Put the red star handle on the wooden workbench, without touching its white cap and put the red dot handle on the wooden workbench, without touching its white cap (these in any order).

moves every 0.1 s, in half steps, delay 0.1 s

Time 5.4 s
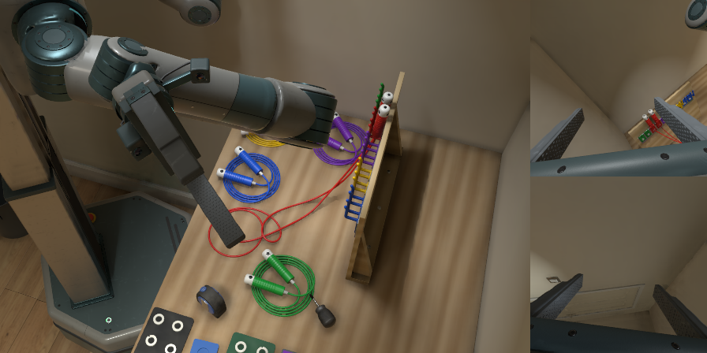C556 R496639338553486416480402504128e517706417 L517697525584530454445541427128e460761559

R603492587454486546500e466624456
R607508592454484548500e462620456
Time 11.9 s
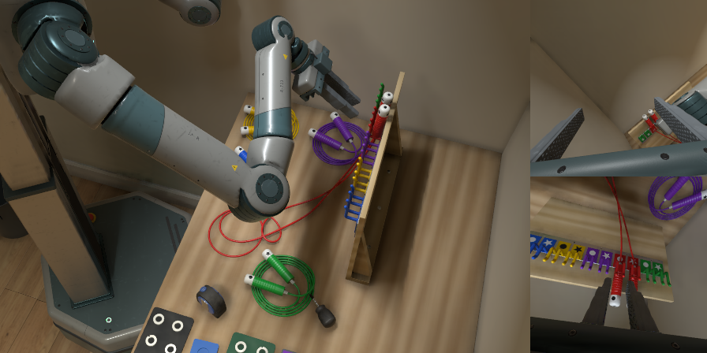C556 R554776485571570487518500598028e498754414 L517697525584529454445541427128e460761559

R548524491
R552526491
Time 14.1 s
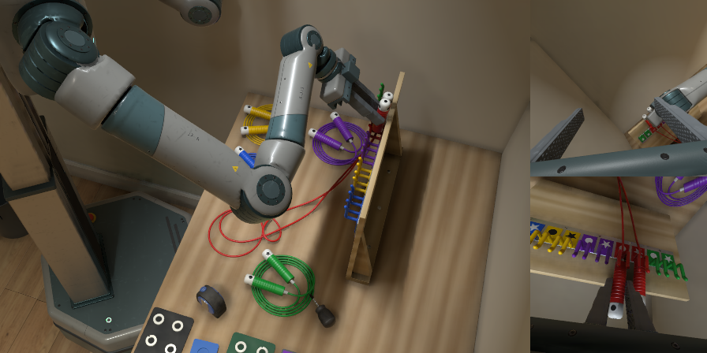C556 R568776482570570487518500598023e500750412 L517697525584529454445541427128e460761559

R494442500e516474507
Re512482505
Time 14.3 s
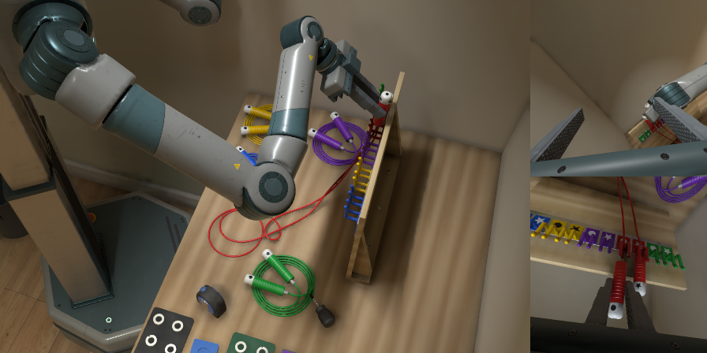C556 R568771482570570487518500598023e502748412 L517697525584529454445541427128e460761559

hold
hold
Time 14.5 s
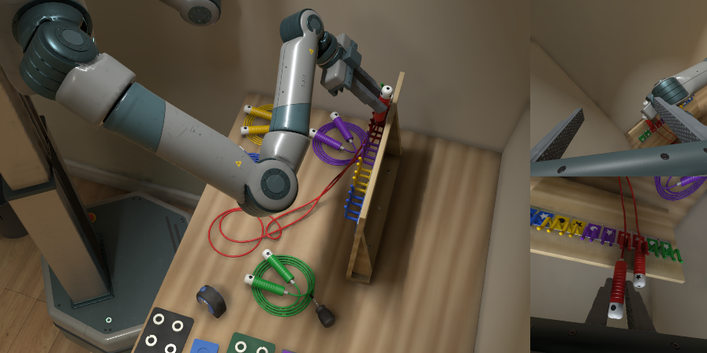C556 R568768482570570487518500598023e502747413 L517697525584529454445541427128e460761559

hold
hold
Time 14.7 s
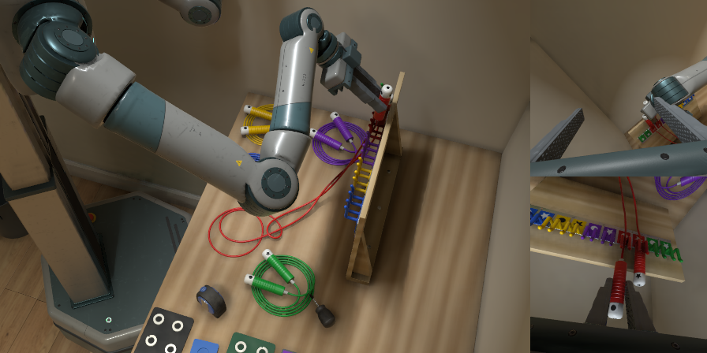C556 R568768482570570487518500598023e503747412 L518697525584530454445541427128e460761559

R472496505494496494500
R446496509485490491500
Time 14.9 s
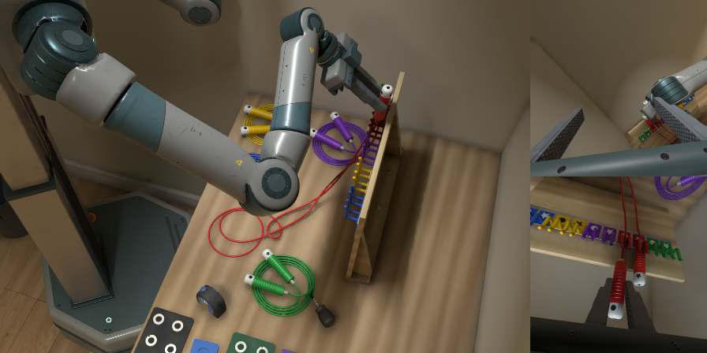C556 R567768482571569487518501598023e503747412 L518697525584530454445541427128e460761559

R418500508475480489500
R404506505469474490500
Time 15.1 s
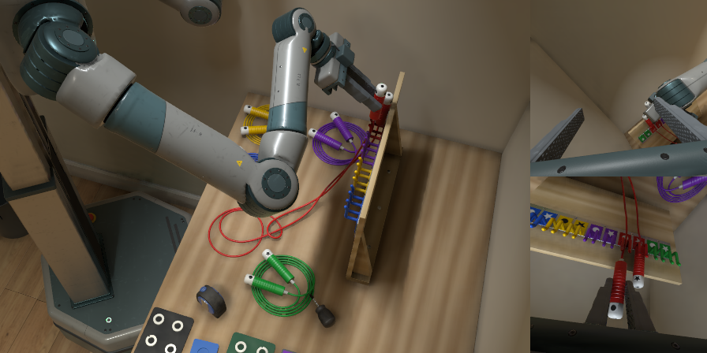C556 R562768483574566486513505599023e502748412 L518697525584530454445541427128e460761559

R409518493466470496500
R425528482464468500500e490494464
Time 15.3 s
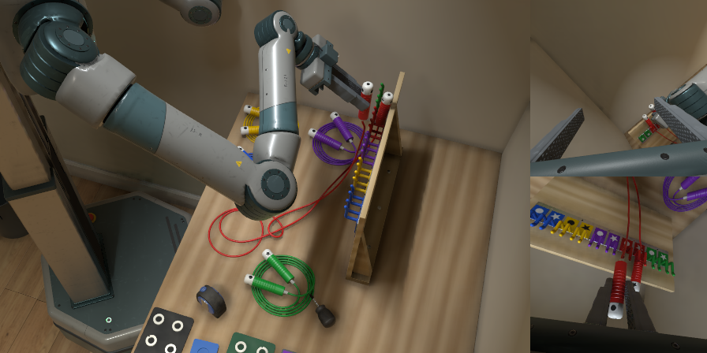C556 R555769483576563487505514599023e501749411 L517697525584529454445541427128e460761559

R442540471464466506500
R450546465464464508500
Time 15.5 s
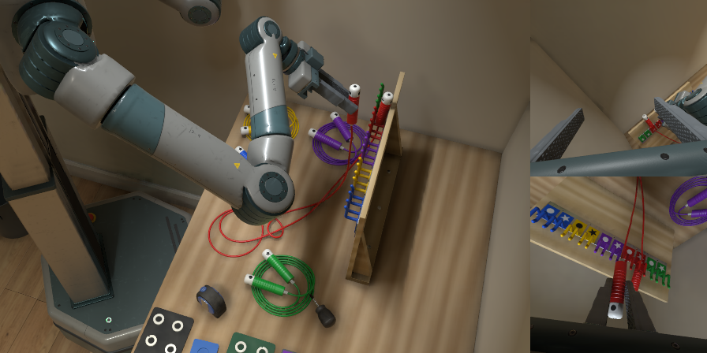C556 R550772481577562487496524597023e500748407 L517697525584529454445541427128e460761559

R454550462464464508500
R454550462464464508500
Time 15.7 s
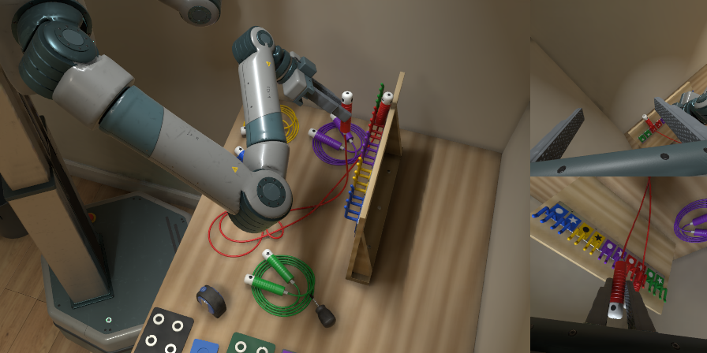C556 R546776478577563489486533593023e498747403 L518697525584529454445541427128e460761559

R454548462464464508500
R452548460462464508500
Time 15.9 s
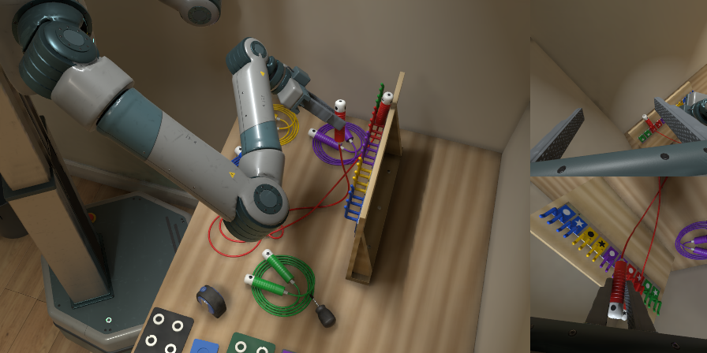C556 R543780475577564490477542588023e497746398 L518697525584529454445541427128e460761559

R452550460462464508500
R452550460464464508500
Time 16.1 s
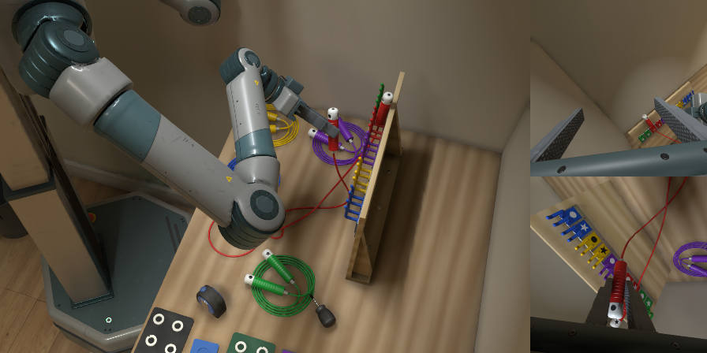C556 R539784472576564491467550580023e495745394 L517697525584529454445541427128e460761559

R454548460464464506500e481480451
R454546460464464504500
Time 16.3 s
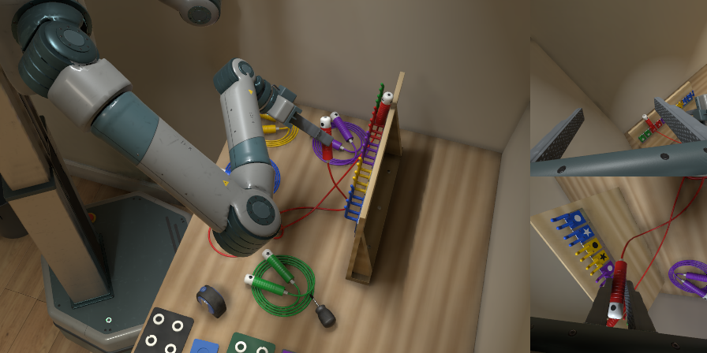C556 R536788469576565492459556571023e493744390 L517697525584529454445541427128e460761559

R454544460464462504500
R452544462462462504500
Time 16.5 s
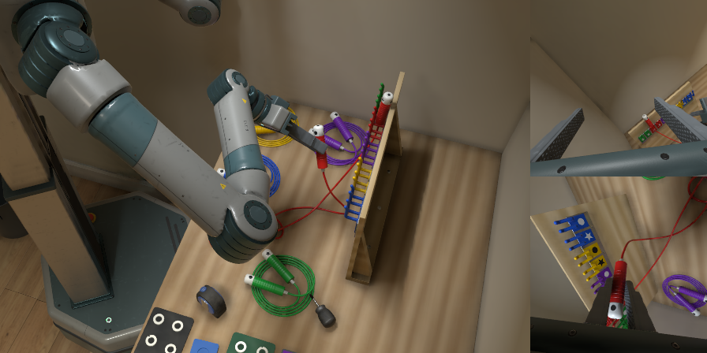C556 R532792466576565494451563561023e491742387 L517697525584529454445541427128e460761559

R452544460464464504500
R452544462464464502500
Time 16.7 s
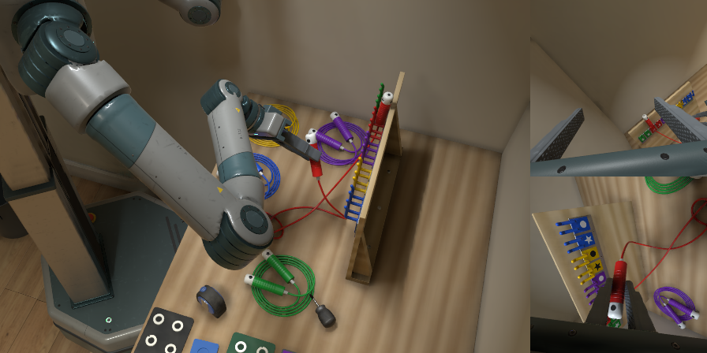C556 R529795463576565495445568549023e490741383 L517697525584529454445541427128e460761559

R452544460464464502500
R452544460464464502500
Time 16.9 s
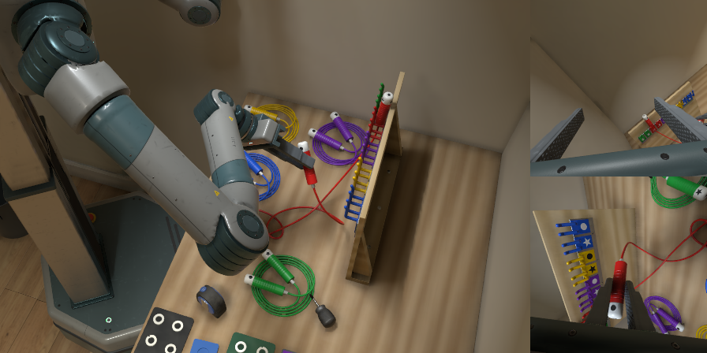C556 R525799460576565496440572536023e487741380 L517697525584529454445541427128e460761559

R452544460464464502500
R452542462464464502500
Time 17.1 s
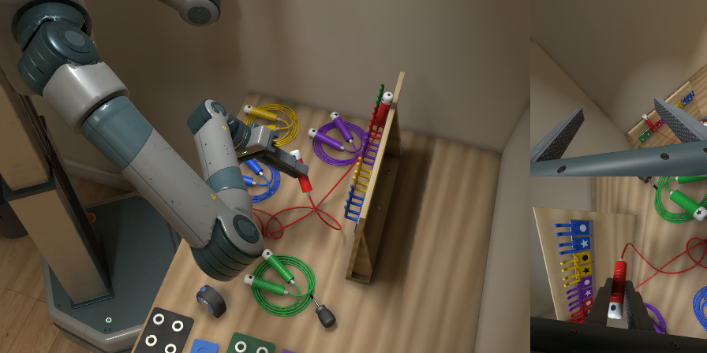C556 R522803456576565497437574523023e485740378 L517697525584529454445541427128e460761559

R450542463462464502500e485488473
R450540463462462504500
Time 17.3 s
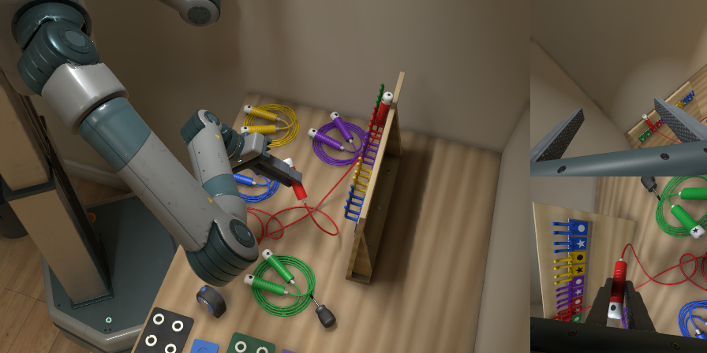C556 R518806453576566498435575509023e484740375 L517697525584529454445541427128e460761559

R450540463462464504500
R450542461464464504500
